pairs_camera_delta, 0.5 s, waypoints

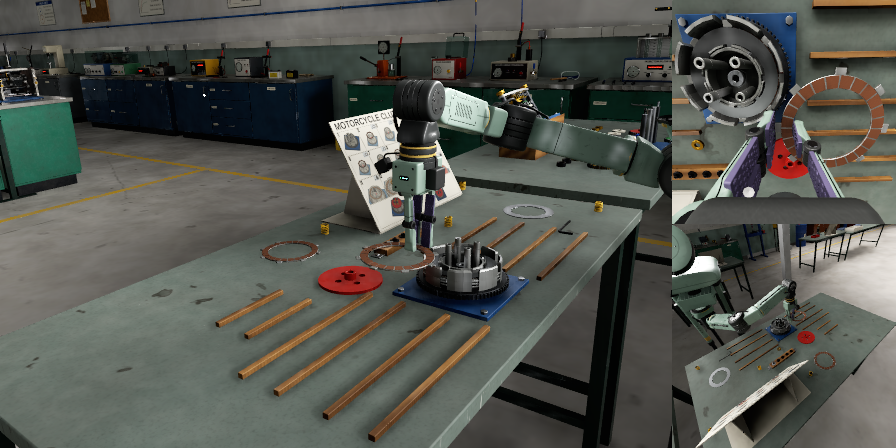R 144 26 1034, 2 95 31, -64 25 -73, 22. Base. Camera 468, -4 -95 -31

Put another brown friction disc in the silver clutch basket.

position x=+126 y=-41 z=+57 rotation rx=-0.2 ry=-0.1 rz=-1.1 grip=-9 | base forward=+0 left=+0 turn_left=+0.0
